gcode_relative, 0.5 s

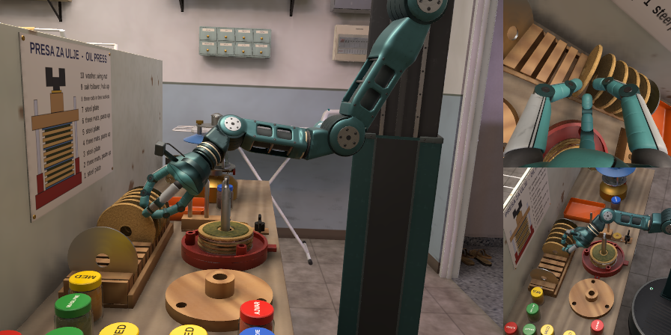R 361 -520 96, 19 -68 -71, -96 -27 0, 21, tips 0 -18 153, 16 9 152, -16 9 153. Base. Camera 1172 -85 374, -95 -25 -20, -26 96 4

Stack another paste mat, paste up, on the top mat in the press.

G91 G1 X3.2 Y-10.7 Z-10.9 A0.0 B0.0 C0.0 S11.4
M100 (thumb) 0.0 -1.2 0.8
M100 (index) -5.4 -3.4 0.3
M100 (middle) 0.4 0.1 0.4
